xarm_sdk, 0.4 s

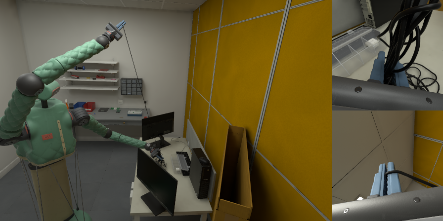R 442 462 1382, 13 74 66, 50 52 -69, 3. L 497 868 111, 95 4 -31, -6 -95 -30, 12. Camera 1577 -397 1236, -60 73 -33, 76 65 4
right.set_servo_cartesian([441.6, 461.8, 1382.1, -46.5, -17.6, -26.1])
right.set_gripper_position(24)
left.set_servo_cartesian([496.7, 868.3, 110.9, -136.6, -64.5, -44.0])
left.set_gripper_position(92)

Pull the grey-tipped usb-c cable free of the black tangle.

right.set_servo_cartesian([442.2, 455.3, 1399.6, -46.1, -18.2, -26.6])
right.set_gripper_position(0)
left.set_servo_cartesian([495.8, 869.6, 105.0, -136.4, -64.8, -44.3])
left.set_gripper_position(2)
